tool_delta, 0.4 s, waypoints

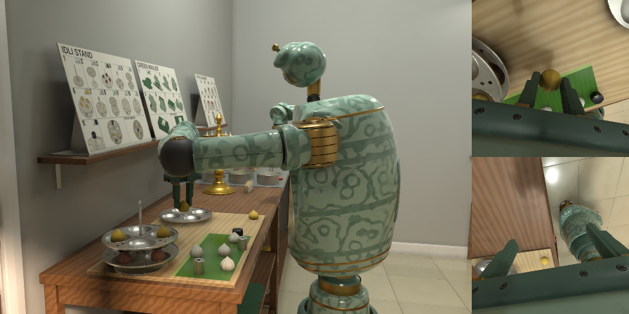R 184 255 1711, -4 99 -16, 99 2 -13, 110. L -160 312 1215, -3 100 3, 74 0 67, 34. Base. Camera 448, 0 14 99, 100 -1 0

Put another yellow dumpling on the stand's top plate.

R500500500500500500500 L484374480500499500499
